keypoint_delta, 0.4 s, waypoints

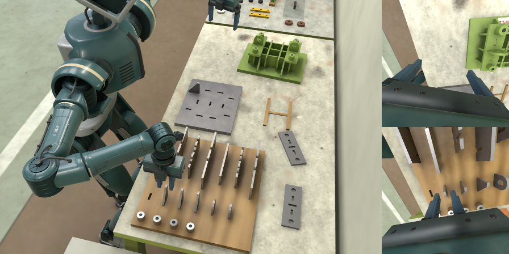R -72 946 694, 0 100 1, 97 0 -25, 26. L 137 856 1463, 0 100 1, 81 1 -58, 110. Base. Camera 1875, 0 71 70, 100 0 0

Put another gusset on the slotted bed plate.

R500526500499500500499500500 L500500500499499498501500501 B500500500
